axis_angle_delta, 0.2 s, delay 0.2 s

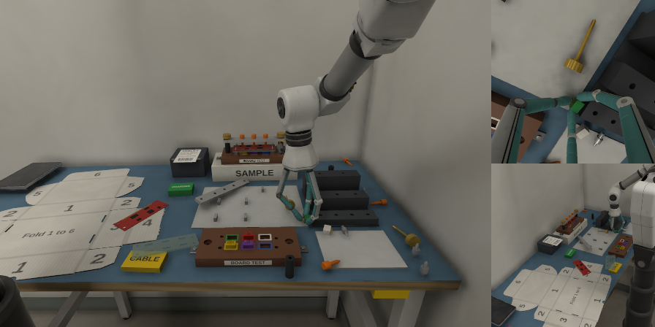R 385 -510 13, -4 -11 -99, 7 -99 10, 15, tips 0 -10 197, 15 5 199, -16 6 199. Base. Camera -220 -435 435, 91 11 -41, 10 -99 -4

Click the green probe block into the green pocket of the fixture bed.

position: -0.1 0.3 0.9; rotation: 0.99 -0.15 0.01 1.6; gripper: 0.0; thumb: 0.0 0.2 -0.1; index: -1.4 -0.4 -0.4; middle: 1.4 -0.5 -0.5
base: 0.0 0.0 0.0
